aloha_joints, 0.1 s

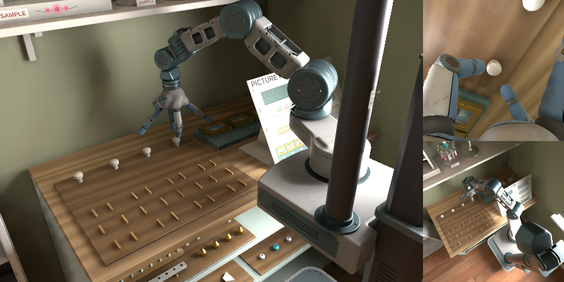R joints 23 -48 46 79 0 56 42, 636 131 71, 0 -1 -100, 95 -30 0, 42, tips 0 -30 158, 124 0 138, 0 30 158, -124 0 138. Torso joints 546. Base. Camera -375 694 645, 72 -51 -48, -59 -80 -4
[0.410, -0.846, 0.796, 1.377, 0.006, 0.976, 0.737, 0.26, 0.000, -0.030, 0.158, 0.124, 0.000, 0.138, 0.000, 0.030, 0.158, -0.124, 0.000, 0.138, 0.546, 0.000, 0.000, 0.000]

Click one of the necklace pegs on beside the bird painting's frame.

[0.437, -0.885, 0.829, 1.346, 0.004, 0.970, 0.750, 0.26, 0.000, -0.030, 0.158, 0.124, 0.000, 0.138, 0.000, 0.031, 0.158, -0.124, 0.000, 0.138, 0.546, 0.000, 0.000, 0.000]
